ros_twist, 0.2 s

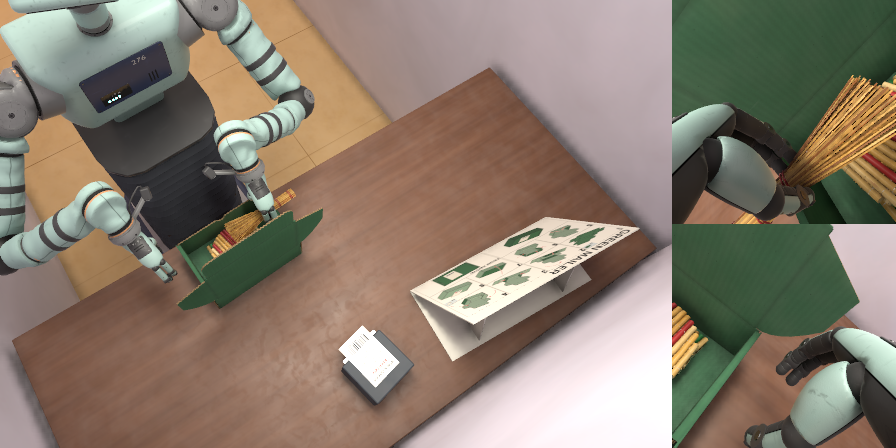R 438 -154 927, 0 14 -99, 100 -5 -1, 50, tips 13 8 104, 18 71 105, 4 70 105. L 459 91 906, 0 0 -100, -100 0 0, 20, tips 12 -20 105, 18 -53 106, 4 -52 105. Base. Camera 926 -92 2051, -28 25 -93, 60 80 3

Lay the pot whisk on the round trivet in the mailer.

right_twist: {linear: {x: 0.001, y: -0.003, z: -0.001}, angular: {x: 0.00, y: 0.00, z: 0.00}}
right_gripper: {position: 0.050}
right_thumb: {thumb_x: 0.000, thumb_y: 0.000, thumb_z: 0.000}
right_index: {index_x: 0.000, index_y: 0.000, index_z: 0.000}
right_middle: {middle_x: 0.000, middle_y: 0.000, middle_z: 0.000}
left_twist: {linear: {x: 0.048, y: -0.225, z: -0.012}, angular: {x: 0.00, y: 0.00, z: 0.00}}
left_gripper: {position: 0.004}
left_thumb: {thumb_x: -0.001, thumb_y: -0.011, thumb_z: -0.008}
left_index: {index_x: 0.002, index_y: 0.010, index_z: -0.005}
left_middle: {middle_x: 0.000, middle_y: 0.000, middle_z: 0.000}
cmd_vel: {linear: {x: 0.000, y: 0.000}, angular: {z: 0.00}}
